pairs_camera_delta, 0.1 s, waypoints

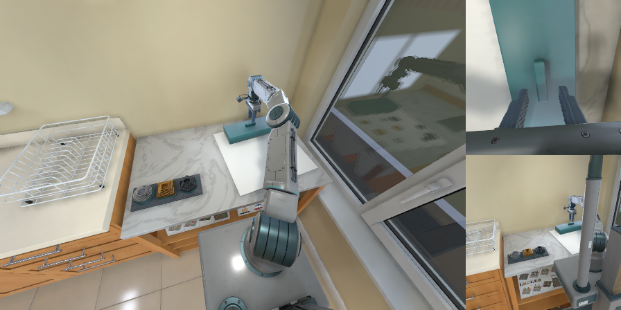R 118 -234 979, 0 63 78, -34 -73 59, 41. Base. Head -15 51. Camera 735, 0 -64 -77

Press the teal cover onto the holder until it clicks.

position x=-3 y=+18 z=+14 grip=-5 | base forward=+0 left=+0 turn_left=+0.0 | head pan=+0.9 tilt=-0.4
